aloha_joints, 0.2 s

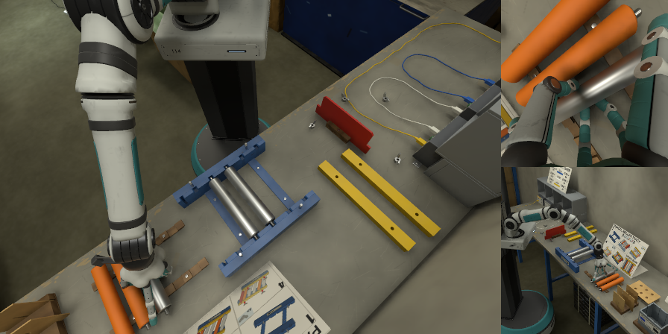R joints 1 65 69 -26 34 -113, 773 -75 30, 23 -25 -94, -63 69 -34, 39, tips 0 -27 148, 113 -37 129, 15 22 149, -15 22 148, -112 -36 130. Torso joints 744. Camera 759 256 721, -43 -10 -90, -9 99 -7
[0.019, 1.142, 1.204, -0.459, 0.597, -1.971, 0.24, 0.000, -0.027, 0.148, 0.113, -0.037, 0.129, 0.015, 0.022, 0.149, -0.015, 0.022, 0.148, -0.112, -0.036, 0.130, 0.744]

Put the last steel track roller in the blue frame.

[0.020, 1.139, 1.206, -0.458, 0.598, -1.973, 0.14, 0.000, -0.009, 0.137, 0.107, -0.035, 0.134, 0.007, 0.008, 0.139, -0.007, 0.009, 0.139, -0.106, -0.034, 0.135, 0.744]
